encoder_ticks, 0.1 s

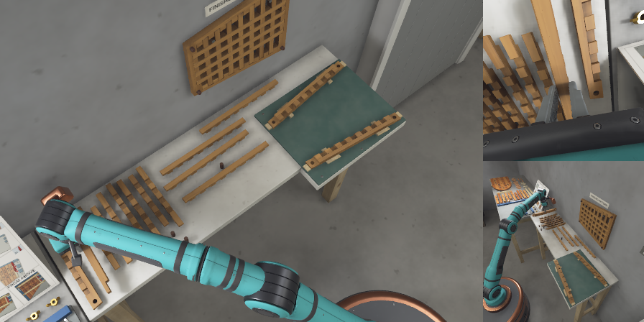R joints -29 38 47 -1 93 39, 899 463 79, 4 -1 -100, 17 99 0, 19. Camera 268 433 1419, 33 -32 -89, -70 -71 -1
1715,2483,2583,2031,3103,2490,19

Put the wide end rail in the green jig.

1745,2397,2711,2005,3020,2543,0
